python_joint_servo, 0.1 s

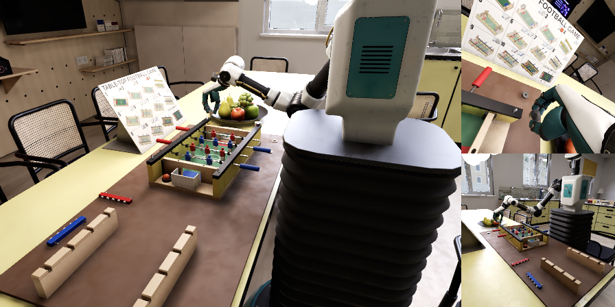R joints 23 25 95 14 -79 18, 545 -404 874, 1 0 -100, 95 -30 0, 16, tips 15 30 124, 24 63 126, 6 60 125, -10 42 56, -22 42 51. Torso joints 335. Base. Camera 77 760 1286, 28 -85 -45, -95 -31 0
arm.servo_j([0.402, 0.442, 1.657, 0.250, -1.387, 0.317])
arm.gripper.move(0.016)
arm.move_thumb(0.015, 0.030, 0.124)
arm.move_index(0.024, 0.063, 0.126)
arm.move_middle(0.006, 0.060, 0.125)
arm.move_ring(-0.010, 0.042, 0.056)
arm.move_little(-0.022, 0.042, 0.051)
torso.move(0.335)
base.move(0.000, 0.000, 0.000)

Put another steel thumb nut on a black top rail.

arm.servo_j([0.412, 0.533, 1.677, 0.527, -1.376, 0.058])
arm.gripper.move(0.001)
arm.move_thumb(0.018, 0.057, 0.114)
arm.move_index(0.022, 0.047, 0.120)
arm.move_middle(0.005, 0.050, 0.120)
arm.move_ring(-0.011, 0.043, 0.056)
arm.move_little(-0.021, 0.041, 0.051)
